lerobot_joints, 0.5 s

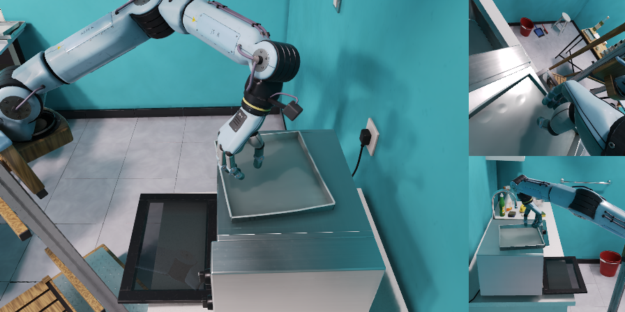R joints 32 61 -75 70 36 92 104, 408 -666 324, 22 -9 -97, -90 35 -24, 27, tips 15 26 124, 21 67 125, 4 68 125, -12 69 122, -28 70 109. Torso joints 804. Camera -73 -1088 893, 55 53 -64, 69 -73 -1
{"j1.pos": 32.2, "j2.pos": 61.1, "j3.pos": -75.3, "j4.pos": 70.4, "j5.pos": 35.6, "j6.pos": 92.4, "j7.pos": 103.5, "grip.pos": 28, "thumb_x.pos": 15.1, "thumb_y.pos": 25.5, "thumb_z.pos": 124.4, "index_x.pos": 21.0, "index_y.pos": 67.4, "index_z.pos": 125.4, "middle_x.pos": 4.0, "middle_y.pos": 68.1, "middle_z.pos": 125.2, "ring_x.pos": -12.5, "ring_y.pos": 68.6, "ring_z.pos": 121.7, "little_x.pos": -27.6, "little_y.pos": 70.4, "little_z.pos": 109.0, "t1.pos": 804.4}

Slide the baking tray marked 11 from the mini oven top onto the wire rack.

{"j1.pos": 23.9, "j2.pos": 58.2, "j3.pos": -77.1, "j4.pos": 86.7, "j5.pos": 34.1, "j6.pos": 83.9, "j7.pos": 99.8, "grip.pos": 28, "thumb_x.pos": 15.0, "thumb_y.pos": 25.3, "thumb_z.pos": 124.4, "index_x.pos": 21.0, "index_y.pos": 67.9, "index_z.pos": 124.6, "middle_x.pos": 4.0, "middle_y.pos": 68.1, "middle_z.pos": 125.2, "ring_x.pos": -12.5, "ring_y.pos": 68.5, "ring_z.pos": 121.7, "little_x.pos": -27.7, "little_y.pos": 70.1, "little_z.pos": 109.0, "t1.pos": 804.4}
